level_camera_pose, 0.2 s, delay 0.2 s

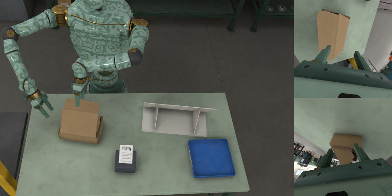R -476 1569 978, 51 78 -37, 8 38 92, 65. L -276 1419 969, -7 91 -40, -16 -41 -90, 74. Base. Camera 1699, 6 81 58, 100 -7 0
R381892495551578463508538592065 L431855492493591460484459410074 B500500500

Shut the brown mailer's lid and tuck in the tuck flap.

R394895491546588490519501598070
